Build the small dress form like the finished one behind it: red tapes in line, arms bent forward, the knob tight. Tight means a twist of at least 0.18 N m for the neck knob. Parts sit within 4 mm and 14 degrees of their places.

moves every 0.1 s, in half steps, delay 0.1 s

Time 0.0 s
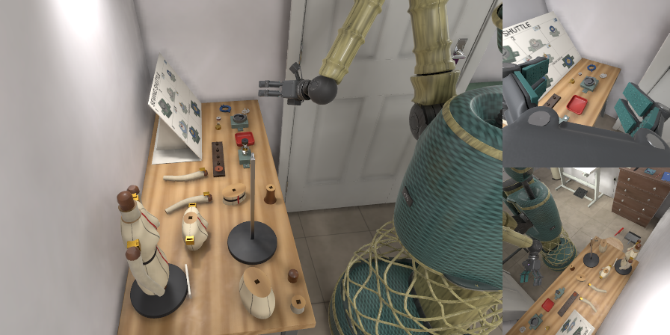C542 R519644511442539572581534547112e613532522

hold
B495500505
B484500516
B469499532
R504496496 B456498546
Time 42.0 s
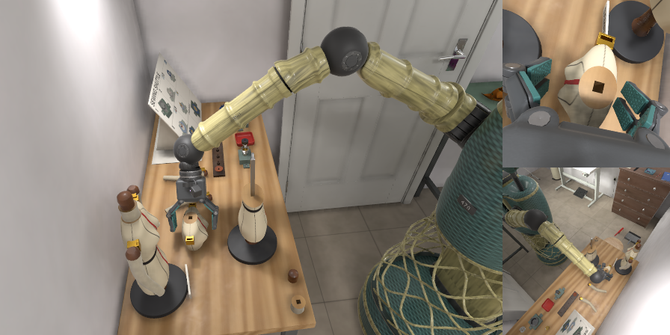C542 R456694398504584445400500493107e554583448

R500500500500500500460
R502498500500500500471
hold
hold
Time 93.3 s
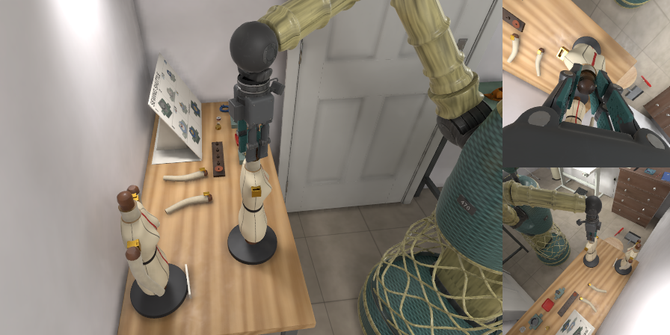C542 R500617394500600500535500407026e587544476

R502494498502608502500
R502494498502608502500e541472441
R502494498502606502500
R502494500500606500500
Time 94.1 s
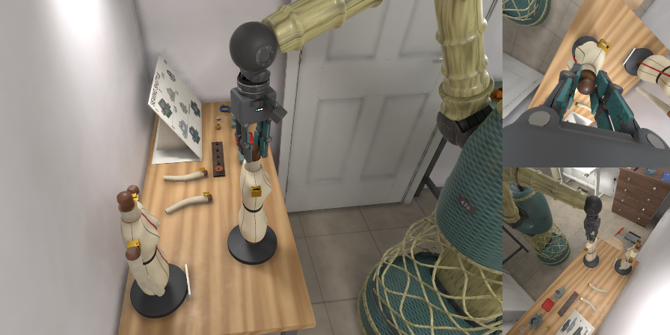C542 R500617394500600500406500467026e603534450

R504492498500608500500
R506492498500608500500e534502424
R506492498502604500500e529506428
R504492498502586500500e525508438
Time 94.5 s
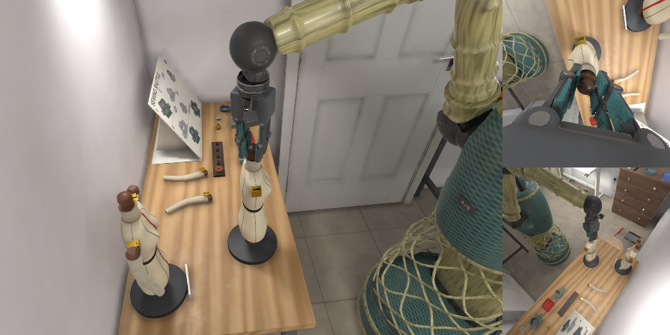C542 R500617394500600499411501545026e610534434

R504492498502564500512e518508453
R504492500502536500500
hold
R500502500500502500500
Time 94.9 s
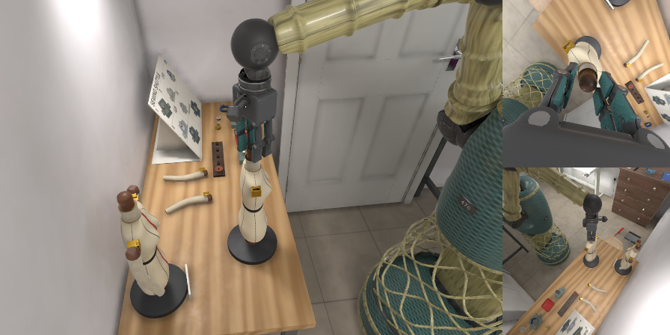C542 R500616394500600500435500576038e614535424

R498504500500496500500
R500502500500474500500
R502500500500450500500
R500500502500422500500
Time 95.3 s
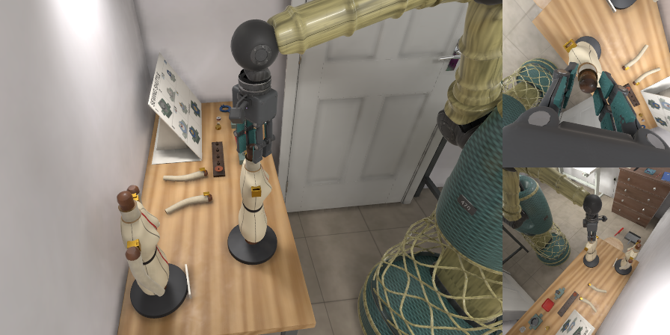C542 R500616394500600500426500568038e613535425

R500500500500402500500
R500500500500396498500e470496578
R500500500500394498500
R498500500500394500500
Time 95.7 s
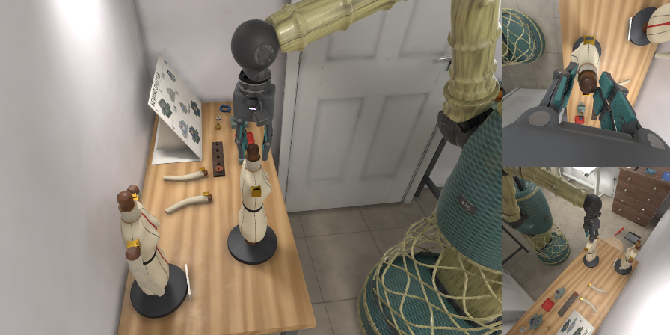C542 R500616394500600500400500503038e609533439

R500500500500392500500e464506576
R502500498500392500500
R500500502500394498500
R498500500500394498500e461520569
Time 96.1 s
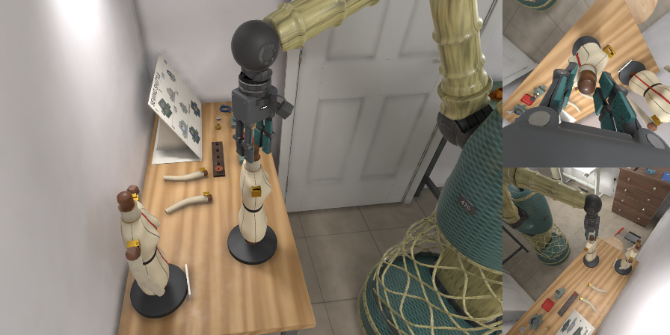C542 R500616395500600501436501423038e600535458

R498500498500394500500
R500500500500394500500
R502502500500394498500e459530559
R500500500500392498500
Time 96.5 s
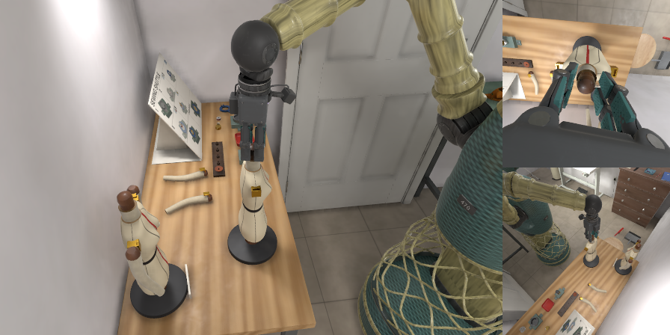C542 R500616394500600501500501400038e594539468

R498502500500394498500
R500500500500394500500e462536547
R502500498500394500500
R500500500500394500500e463538543
